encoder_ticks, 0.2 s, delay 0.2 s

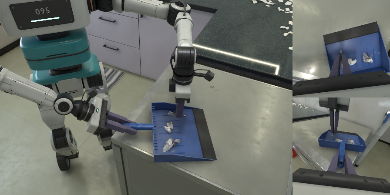R joints 91 -1 -126 76 -111 -3 -149, 504 228 38, 21 82 -53, 97 -25 0, 22. L joints 71 62 -72 85 -99 91 -88, 489 415 47, -1 1 -100, 94 -34 -1, 9. Torso joints 371. Camera 1060 128 728, -70 19 -69, 28 96 -2
3079,2033,619,2912,783,2019,353,22,2858,2755,1233,3020,921,3088,1044,9,371

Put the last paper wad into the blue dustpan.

3082,2029,613,2909,786,2015,358,0,2822,2752,1224,3009,908,3040,1038,27,371
